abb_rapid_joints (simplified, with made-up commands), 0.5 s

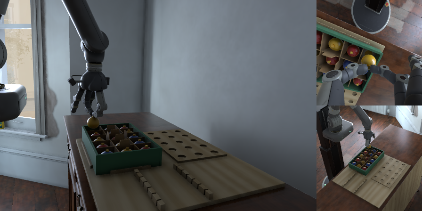R joints 17 13 33 138 -18 37 -97, 396 99 1070, -1 4 -100, -35 94 4, 3, tips 0 -16 158, 30 111 168, 0 11 160, -30 111 167. Torso joints 905. Base. Camera 261 -821 1277, 40 90 -17, 91 -40 5
MoveAbsJ [16.7,13.1,32.9,137.7,-18.1,36.6,-96.8], v10, fine, tool0;
g_MoveTo 3.3;
Set_thumb [0.0,-15.6,157.6];
Set_index [30.3,110.6,167.6];
Set_middle [0.0,11.0,160.0];
Set_ring [-30.3,110.8,167.3];
Set_torso [905.0];
Set_base [0.0,0.0,0.0];

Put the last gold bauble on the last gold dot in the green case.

MoveAbsJ [11.7,20.3,28.0,138.4,-23.7,28.4,-87.9], v100, fine, tool0;
g_MoveTo 0.0;
Set_thumb [0.0,-14.7,156.9];
Set_index [30.3,110.3,167.7];
Set_middle [0.0,9.2,158.7];
Set_ring [-30.3,110.7,167.4];
Set_base [0.2,0.0,0.0];
